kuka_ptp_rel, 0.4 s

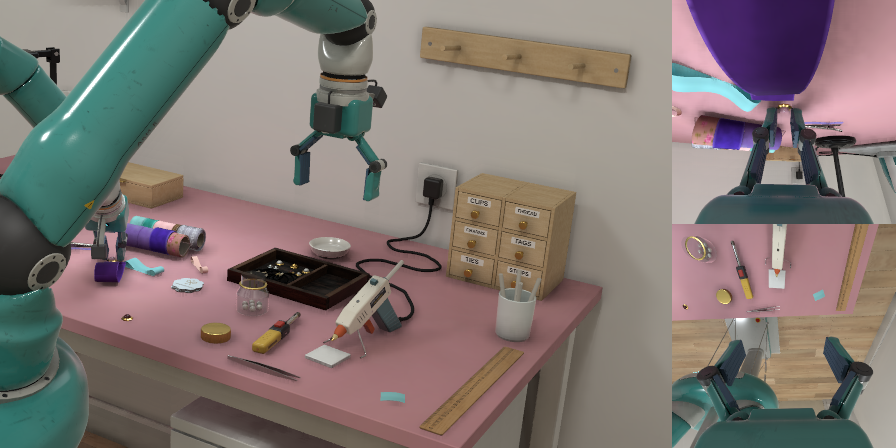R joints 6 24 82 -21 73 0, 512 -325 1027, 0 0 -100, 0 -100 0, 96. L joints -2 63 83 -89 35 106, 672 210 769, 47 28 -84, -51 86 0, 17. Torso joints 526. Camera -641 -939 1413, 84 44 -31, 49 -87 7

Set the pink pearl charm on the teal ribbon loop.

R: PTP_REL {A1 0.01, A2 -0.08, A3 0.13, A4 -0.01, A5 -0.07, A6 0.02}
L: PTP_REL {A1 -0.33, A2 -2.24, A3 0.50, A4 4.43, A5 -0.56, A6 -5.75}
L: GRIP(14.8)
